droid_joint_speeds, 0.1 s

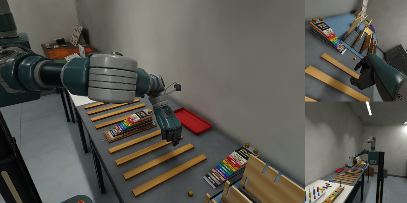R joints 105 60 -127 107 -115 94 -40, 478 -372 128, 0 -1 -100, -2 -100 1, 14, tips 15 27 125, 15 67 126, 7 43 75, -10 40 66, -21 39 60. Torso joints 768. Base. Camera 119 -808 598, 47 74 -47, 85 -53 0

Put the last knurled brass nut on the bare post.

[0.02, 0.55, 0.03, -0.09, -0.32, -0.15, -0.54, 0.86, 0.000, 0.000, 0.000, 0.000, 0.000, 0.000, 0.000, 0.000, 0.000, 0.000, 0.000, 0.000, 0.000, 0.000, 0.000, -0.009, 0.000, 0.000, 0.00]
